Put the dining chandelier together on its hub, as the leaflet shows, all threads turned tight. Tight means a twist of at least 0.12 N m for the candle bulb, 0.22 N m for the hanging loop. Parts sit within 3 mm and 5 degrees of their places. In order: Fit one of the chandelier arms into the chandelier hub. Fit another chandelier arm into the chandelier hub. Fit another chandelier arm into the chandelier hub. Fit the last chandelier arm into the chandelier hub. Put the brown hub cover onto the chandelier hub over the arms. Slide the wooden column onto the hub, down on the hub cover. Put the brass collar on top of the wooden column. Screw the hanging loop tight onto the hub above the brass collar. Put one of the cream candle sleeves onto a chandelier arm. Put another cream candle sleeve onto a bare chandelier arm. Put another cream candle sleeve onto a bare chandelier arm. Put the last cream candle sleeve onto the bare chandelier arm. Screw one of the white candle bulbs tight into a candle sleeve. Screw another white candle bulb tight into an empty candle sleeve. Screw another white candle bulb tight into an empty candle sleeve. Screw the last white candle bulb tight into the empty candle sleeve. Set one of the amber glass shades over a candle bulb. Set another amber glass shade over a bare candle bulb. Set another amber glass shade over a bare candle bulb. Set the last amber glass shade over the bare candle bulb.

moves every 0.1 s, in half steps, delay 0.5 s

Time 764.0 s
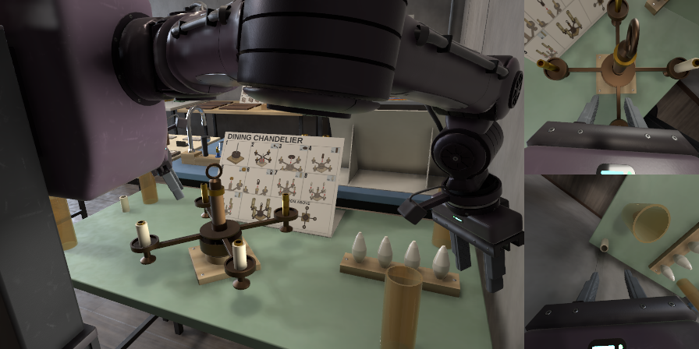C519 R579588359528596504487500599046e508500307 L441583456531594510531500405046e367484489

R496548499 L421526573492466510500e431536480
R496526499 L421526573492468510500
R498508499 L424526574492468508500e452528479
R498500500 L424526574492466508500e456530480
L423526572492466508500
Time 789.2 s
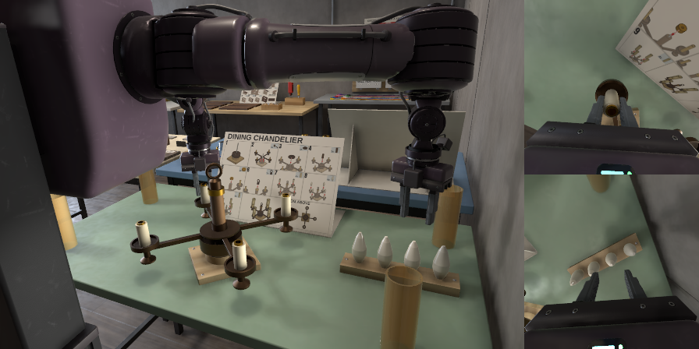C519 R581593425500600499567499426046e550503361 L452601497501600498599500512026e385498491

hold
R496498499502500500507 L498498499500500500520
hold
R498498499500500500500
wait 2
R498502499500506500500 L496494499
R497512497500514500500 L496486499
R495520497500524500500 L496470499
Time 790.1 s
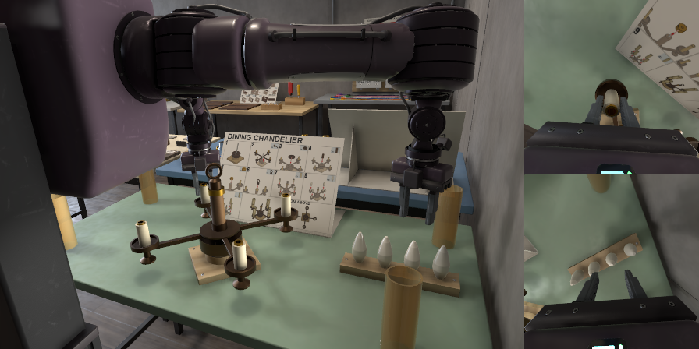C519 R581593425500600500567500426053e550503361 L452601497501600498599500512044e385498490

R498524499500532498500 L498452499
R498526499500536498500 L483440506500496500500
R497526497500536500500 L461438516500490500500
R496522499500532500500 L435450528500482500500
R496518499500526498500 L414468538500476500500
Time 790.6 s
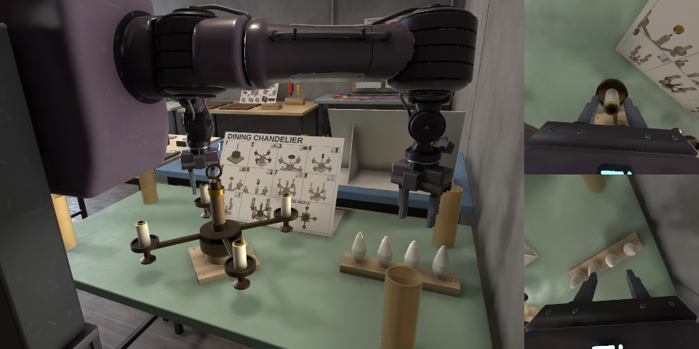C519 R581596425500600500559500419053e550504362 L451598497501600498599500512046e384497491

R496512499500516498500 L403482542500472500500
R498504499 L403486542500472500500e426490491
L405486542500472502500e431490488
L405486542500472502500e438482484
L403488542500472502500e442482481
